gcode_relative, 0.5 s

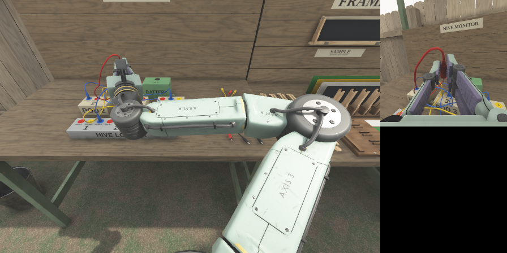R 763 216 308, 93 35 15, 36 -93 -8, 11. Base. Head 0 40. Camera 239 -1 502, 77 0 -64, 0 -100 0

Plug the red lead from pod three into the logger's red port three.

G91 G1 X0.0 Y0.0 Z0.0 A0.0 B0.0 C0.0 S0.2
M100 (base) -11.5 -6.8 0.0
